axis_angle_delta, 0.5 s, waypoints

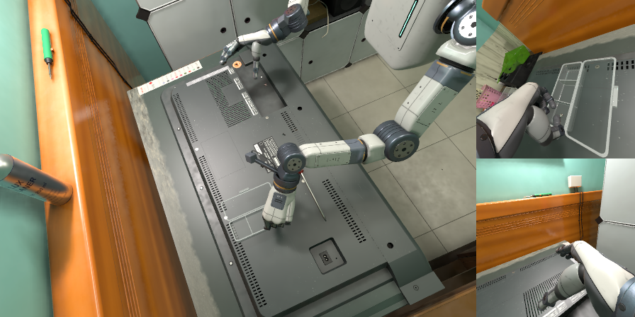R 474 -173 211, 65 39 -65, 66 -71 23, 96, tips 15 -12 123, 21 106 124, 4 106 125, -13 107 122, -28 104 102. L 563 280 89, -2 3 -100, -71 -71 -1, 6, tips 18 -31 106, 18 -61 107, 6 -43 73, -10 -40 65, -21 -39 58. Camera 620 459 917, -3 -43 -90, -92 37 -15

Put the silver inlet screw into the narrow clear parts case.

right position: 0.0 0.0 0.0
left position: 0.0 0.0 1.6; rotation: 0.70 -0.06 -0.71 0.3; gripper: 0.3; thumb: 0.0 -0.2 0.0; index: 0.0 0.1 0.0; middle: 0.0 0.0 -0.5; ring: 0.0 0.0 -0.5; little: 0.0 -0.1 -0.3
